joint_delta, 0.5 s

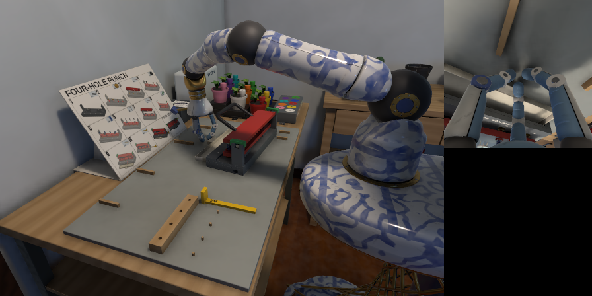R joints -3 69 -50 64 47 72 54, 598 -206 31, -10 1 -100, -13 -99 1, 13, tips 0 -12 147, 14 8 147, -13 9 146. Torso joints 520. Base. Camera 211 643 453, 31 -84 -45, -94 -34 -3

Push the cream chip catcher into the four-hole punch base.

R529546498406440646542487t500505498i493496498m505496499 B500500500
